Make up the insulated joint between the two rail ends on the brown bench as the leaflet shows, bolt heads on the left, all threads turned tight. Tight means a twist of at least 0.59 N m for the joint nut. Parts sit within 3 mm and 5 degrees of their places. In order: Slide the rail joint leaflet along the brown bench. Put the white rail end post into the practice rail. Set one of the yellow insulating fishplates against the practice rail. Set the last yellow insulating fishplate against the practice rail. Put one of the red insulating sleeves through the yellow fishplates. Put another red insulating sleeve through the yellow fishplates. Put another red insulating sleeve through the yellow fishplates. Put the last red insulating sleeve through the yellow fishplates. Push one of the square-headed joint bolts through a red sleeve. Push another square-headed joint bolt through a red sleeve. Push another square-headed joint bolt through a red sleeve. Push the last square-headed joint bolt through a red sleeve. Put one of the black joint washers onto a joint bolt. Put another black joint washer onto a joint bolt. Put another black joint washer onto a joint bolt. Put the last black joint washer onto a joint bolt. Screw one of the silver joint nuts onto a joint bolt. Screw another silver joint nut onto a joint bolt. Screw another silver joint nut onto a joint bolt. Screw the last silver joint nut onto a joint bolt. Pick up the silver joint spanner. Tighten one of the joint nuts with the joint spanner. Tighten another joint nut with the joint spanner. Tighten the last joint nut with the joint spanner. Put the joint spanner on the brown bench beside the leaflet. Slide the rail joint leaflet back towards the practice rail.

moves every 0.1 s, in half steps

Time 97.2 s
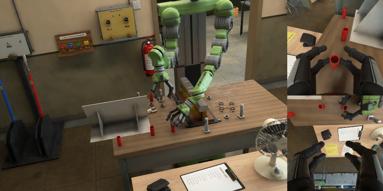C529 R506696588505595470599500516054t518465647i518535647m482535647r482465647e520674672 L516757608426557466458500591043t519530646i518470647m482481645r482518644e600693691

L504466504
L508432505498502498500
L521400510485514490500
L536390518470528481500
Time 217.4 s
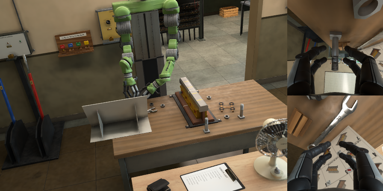C529 R450737669505597475582482445020t518482647i518518647m482518646r482482646e444696760 L463759708418557499501499400046t519531647i518469646m482469647r482531647e535706781

L502516500500504500500
L504532498502508498500
L504538498502508498500
L502532500500504500500
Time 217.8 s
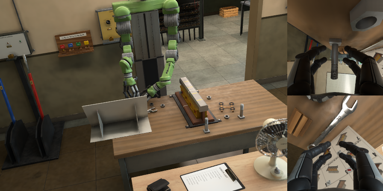C529 R450737669505597475582482445020t518482647i518518647m482518646r482482646e444696760 L463765708418558503496501400046t519531647i518469646m482469647r482531647e534706777

L502528502
L502522502
L502514502
hold
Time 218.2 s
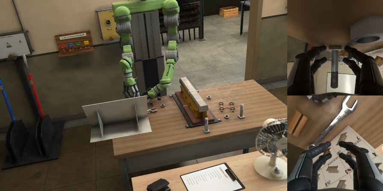C529 R450737669505597475582482445020t518482647i518518647m482518646r482482646e444696760 L463769708418557503496500400046t519531647i518469646m482469647r482531647e534707776

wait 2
Lt500494500i500505500m500506500r500494500
Lt500488500i500511500m500511500r500489500
Lt500487500i500512500m500512500r500488500
Lt500489500i500512500m500512500r500488500
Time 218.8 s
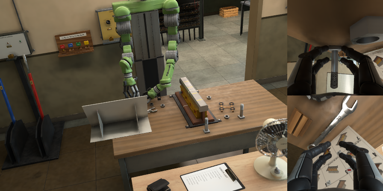C529 R450737669505597475582482445020t518482647i518518647m482518646r482482646e444696760 L463769708418557503496500400030t519522647i518476647m482478647r482522647e534707776

Lt499494497i500508497m500508497r500493497
Li500506497
Lt500498498i500505497m500503497r500497497
Li500506497m500504498r500496498
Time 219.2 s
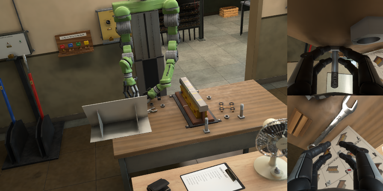C529 R450737669505597475582482445020t518482647i518518647m482518646r482482646e444696760 L463769708418557503496500400020t518517645i518481646m482485644r482516644e534707776

Lt500495498i500508497m500505498r500495498
L502498502i500509497m500506498r500493498
Lt500494497i500510496m500507497r500492497
Lt500495498i500508497m500505498r500495498
Lt500502500i500500499m500496500r500503500
Lt500510501i500491501m500487502r500512502
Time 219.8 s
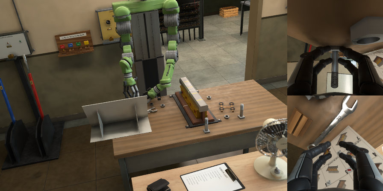C529 R450737669505597475582482445020t518482647i518518647m482518646r482482646e444696760 L463769708418557503496500400020t518518645i518482645m482485644r482516644e534707776

Lt500513502i500488502m500484503r500515503
Li500489502m500487502r500513502
Lr500507501
Lr500502500
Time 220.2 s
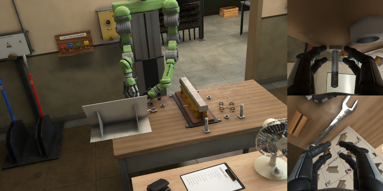C529 R450737669505597475582482445020t518482647i518518647m482518646r482482646e444696760 L463769708418557503496500400044t518530647i518470647m482470647r482530647e534707776

hold
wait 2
Re500502498 L500488502e500490498
L500468502
L500454502
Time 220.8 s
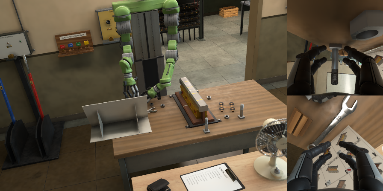C529 R450737669505597475582482445020t518482647i518518647m482518646r482482646e444696760 L463766708418557503496500400045t518531647i518469647m482469647r482531647e534706777

L502452504
L502462502
L500480502
L500494502
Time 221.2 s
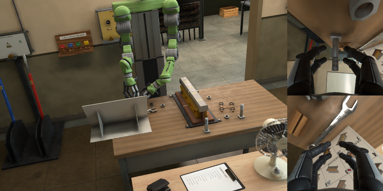C529 R450737669505597475582482445020t518482647i518518647m482518646r482482646e444696760 L463759708418558503496500400045t518531647i518469647m482469647r482531647e535704779

hold
hold
hold
hold
L496484502
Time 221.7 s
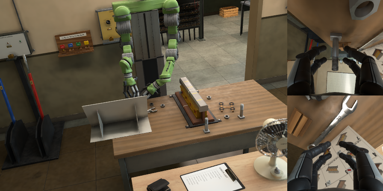C529 R450737669505597475582482445020t518482647i518518647m482518646r482482646e444696760 L463759708418557503496500400045t518531647i518469647m482469647r482531647e535704778

L492474503
L494490503
L498516504
L500520502
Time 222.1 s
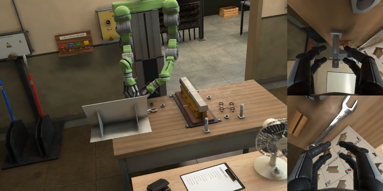C529 R450737669505597475582482445020t518482647i518518647m482518646r482482646e444696760 L462758709418558503496500400045t518531647i518469647m482469647r482531647e535704779

hold
hold
hold
hold
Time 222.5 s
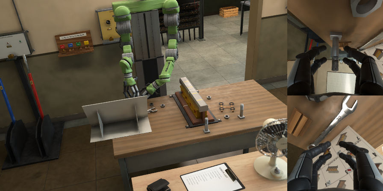C529 R450737669505597475582482445020t518482647i518518647m482518646r482482646e444696760 L462759708418557503496500400045t518531647i518469647m482469647r482531647e534704778

L500516502
L500532500498502500500
L500538500498504500500
L500532498
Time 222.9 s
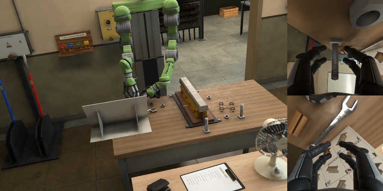C529 R450737669505597475582482445020t518482647i518518647m482518646r482482646e444696760 L462765708418557504494500400045t518531647i518469647m482469647r482531647e534705776

L500528500
L502524502500500500500
hold
hold
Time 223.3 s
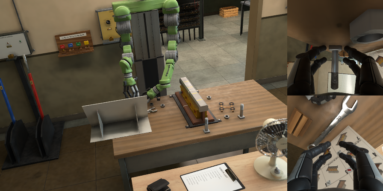C529 R450737669505597475582482445020t518482647i518518647m482518646r482482646e444696760 L462769708418557505494500400045t518531647i518469647m482469647r482531647e533706775

hold
L500500502
Lt500496500i500504500m500503500r500497500
Lt500491500i500509500m500508500r500491500
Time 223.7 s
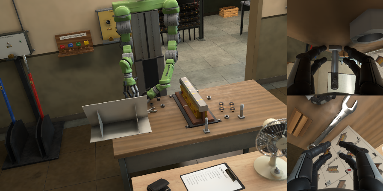C529 R450737669505597475582482445020t518482647i518518647m482518646r482482646e444696760 L462769708418557505494500400041t518528647i518471647m482470647r482529647e533706775

Lt500487500i500513500m500512500r500488500
Lt500488500i500513500m500512500r500488500
L502498502t500497499i500503499m500502500r500499500
Lt500485493i500523490m500516493r500483492
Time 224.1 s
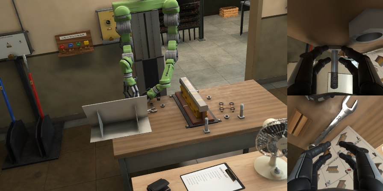C529 R450737669505597475582482445020t518482647i518518647m482518646r482482646e444696760 L462769708418557504494500400032t518523648i518475648m482481646r482519647e533706775

Lt500471485i500541477m500532482r500467481
Lt500463479i500550467m500540473r500459472
Lm500538475r500462475
hold
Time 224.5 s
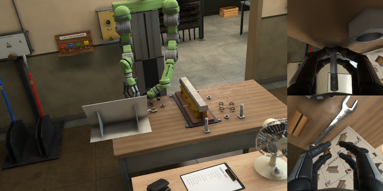C529 R450737669505597475582482445020t518482647i518518647m482518646r482482646e444696760 L462769708418557504494500400000t519510642i518500636m482482645r482510642e533706775

Lt499480489i500521487m500542472
Lt499478487m500544470r500468479
Lr500469480
L500494502m500542472
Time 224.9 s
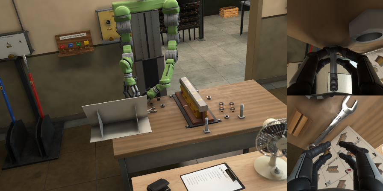C529 R450737669505597475582482445020t518482647i518518647m482518646r482482646e444696760 L462769708418558504494500400000t519510642i518501637m482482645r482510642e534706775

L500468502m500541474r500470481
L498434500t500478487i500520486m500541473
L500400498500498498500t500479487i500519486r500471482
L504382498502498496500t500479488i500519487r500471483
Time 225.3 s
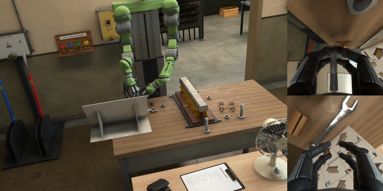C529 R450737669505597475582482445020t518482647i518518647m482518646r482482646e444696760 L462755707419559504496500400000t519510642i518501638m482482645r482510643e534704778

L511372495504498496500
L521374490504500496500t500480488m500538476r500468478
L546390486507500495500i500518488m500537478r500467478
L574410487509500493500t500481489i500517489m500536479r500468479
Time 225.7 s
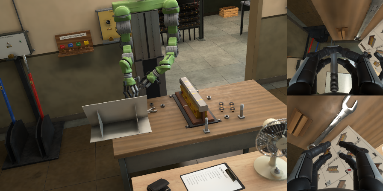C529 R450737669505597475582482445020t518482647i518518647m482518646r482482646e444696760 L468732705422562505497503400000t519510642i518500638m482483644r482511644e535698778

L600440490511500491500
R502498502 L614466487511498487500m500535479r500469479
L622486486514496483500
L622490482516492480500t499482490r500469480
